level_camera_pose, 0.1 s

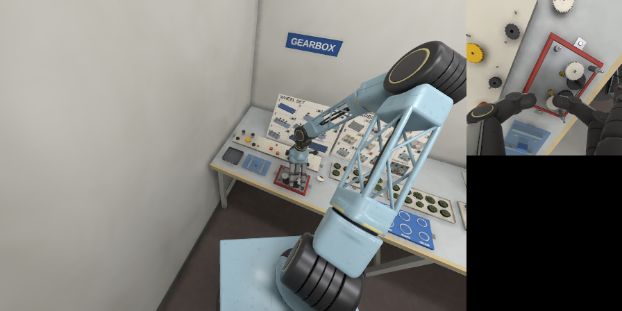R 341 879 612, 0 100 -3, -4 -3 -100, 27, tips 0 -26 158, 30 124 157, 0 24 160, -30 125 157. Base. Camera 930, 0 78 63, 100 0 0
R585720403500600497496497400027t500500500i500500500m500500500r500500500 B500500500

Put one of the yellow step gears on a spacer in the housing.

R591719415499600496472496404047t500489501m500511501r500501500
